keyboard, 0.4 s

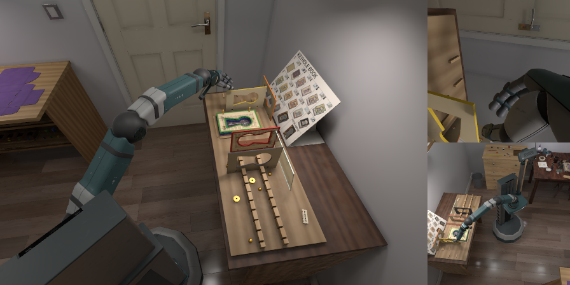R 72 621 873, 76 63 16, -17 -3 98, 22, tips 15 28 125, 24 65 126, 6 65 125. Base. Camera 811, -1 77 63, 100 2 0

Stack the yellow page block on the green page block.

> f34 s2
